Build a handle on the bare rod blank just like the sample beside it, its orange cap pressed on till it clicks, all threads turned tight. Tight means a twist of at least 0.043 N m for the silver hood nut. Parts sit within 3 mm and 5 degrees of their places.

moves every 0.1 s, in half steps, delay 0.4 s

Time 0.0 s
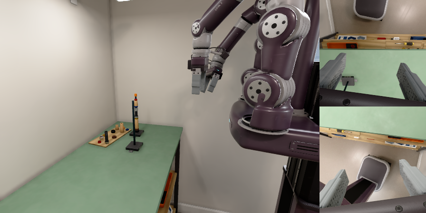C515 R565541477464590477487520597094e618441452 L541531417500600500460500408094e577440369

hold
B500501498
B500503493
B500505485
B500508477
B500510469
B500513461
B500515454
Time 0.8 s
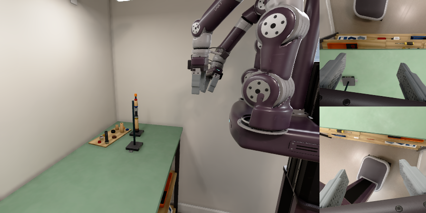C515 R566541477463590477489520597094e618441451 L541531418500600500459500409094e577440369

R499498498 B500518448
B500520443
B500522437
B501523431
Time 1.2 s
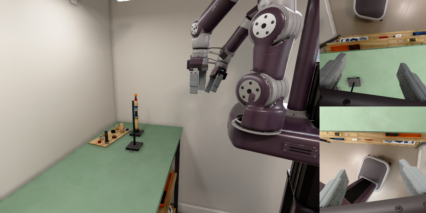C515 R571541477461590481498520598094e621441447 L540531421500600500450500413094e572440368

B501525426
L499498499 B501527423
R498500499 B501528420
B501528417
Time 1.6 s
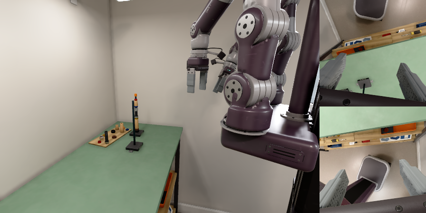C515 R581541475458590488515520597094e624441437 L540531425500600500436500423094e563440368

B501528415
B501529414
B502530414
B502529415
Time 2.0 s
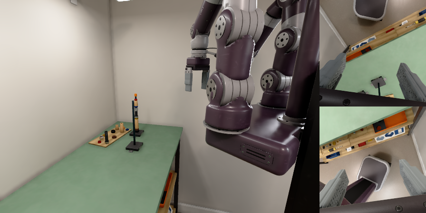C515 R592541471457590498537520591094e626441424 L541530431500600500420500440094e551440370

B501529415
B501528417
B501527420
B501526423
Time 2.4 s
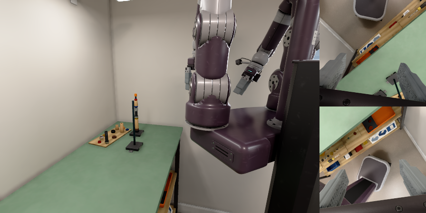C515 R604541463458590509559520579094e624441409 L544530436500600500407500462094e538440375

B501525427
B501524431
B500522437
B500519443
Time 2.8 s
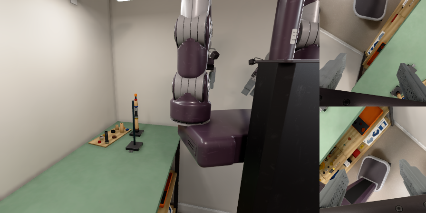C515 R612541452461590519576520562094e619441396 L548530441500600500401500485094e528440384

B500517449
B500515455
B500513462
B500510470
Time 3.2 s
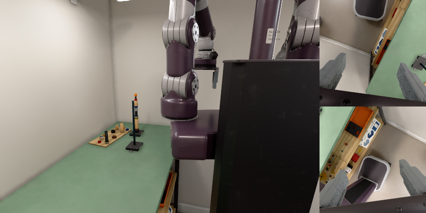C515 R616541443465590526586520546094e613441385 L552531445500600500400500505094e520440392

B500508478
B500505485
hold
hold
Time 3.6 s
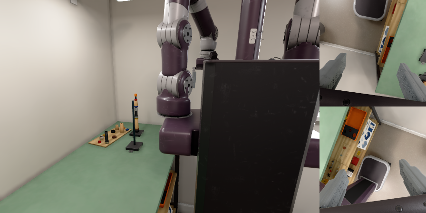C515 R619541436469590530592520535094e607441379 L555531446500600500402500518094e517440399

hold
R500502500 L500502500
R498512501e500514500 L498512501e500514500
R498528499e499532498 L498530501e500532500
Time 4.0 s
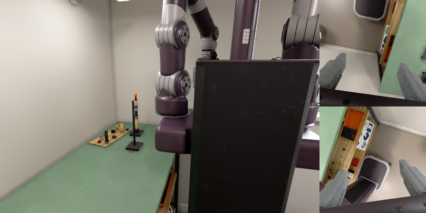C515 R619541435470590531593520532094e605441377 L556531447500600500402500521094e516440401

R498544499e500544500 L500544500e500544500
R500552500e506546507 L500552500e503544503
R500552500e506544507 L499552498e503542503
R500546500e503542503 L499546498e500542500
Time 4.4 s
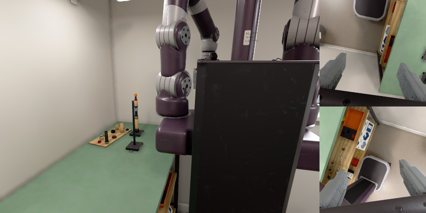C515 R620543435470590531593520532094e606442378 L556533447500600500402500521094e516441401

R500540500e499542498 L498540501e499542498
R499532498e494542493 L498530501e497542497
R498516499e491530490 L498516499e494532495
L499504498
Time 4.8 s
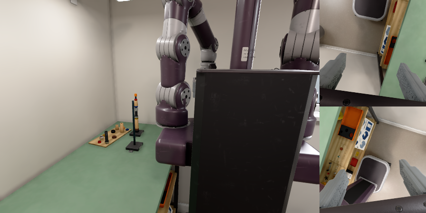C515 R620554435470590531593520532094e606451379 L556544447500600500402500521094e517450402

hold
R500500500
hold
hold
